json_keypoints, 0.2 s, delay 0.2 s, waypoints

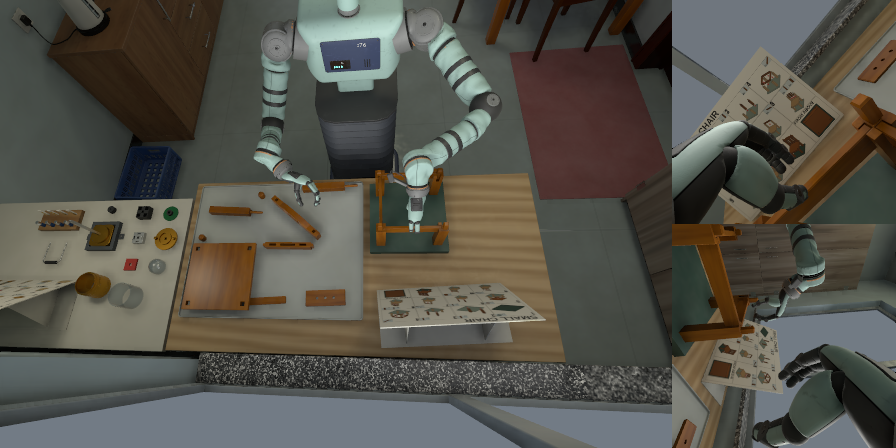R 544 -138 1030, 72 20 -66, 16 88 44, 52, tips 13 7 104, 18 72 105, 3 72 105. L 600 189 980, 6 3 -100, -100 -2 -6, 25, tips 13 -20 104, 18 -59 106, 3 -58 106. Base. Camera 1009 85 2007, -37 -13 -92, -4 99 -12
{"right": {"points": [456.9, -162.3, 1109.0, 538.0, -170.2, 1013.8, 549.6, -106.6, 1045.7], "thumb": [12.7, 7.1, 104.4], "index": [17.6, 71.7, 105.4], "middle": [3.3, 71.9, 104.9]}, "left": {"points": [592.3, 185.3, 1100.0, 577.1, 188.6, 978.9, 622.1, 189.7, 981.7], "thumb": [12.6, -20.5, 104.4], "index": [17.9, -58.6, 105.6], "middle": [3.0, -57.8, 105.5]}, "base": [0.0, 0.0, 0.000]}

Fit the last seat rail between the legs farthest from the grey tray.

{"right": {"points": [457.2, -163.0, 1108.7, 538.2, -171.0, 1013.5, 549.8, -107.2, 1045.4], "thumb": [13.2, 6.8, 104.2], "index": [17.6, 73.0, 105.3], "middle": [3.3, 73.3, 104.8]}, "left": {"points": [586.7, 190.8, 1110.0, 571.9, 193.2, 988.9, 616.9, 194.7, 991.8], "thumb": [12.6, -19.8, 104.3], "index": [17.9, -58.8, 105.8]}, "base": [0.1, -0.2, -0.001]}
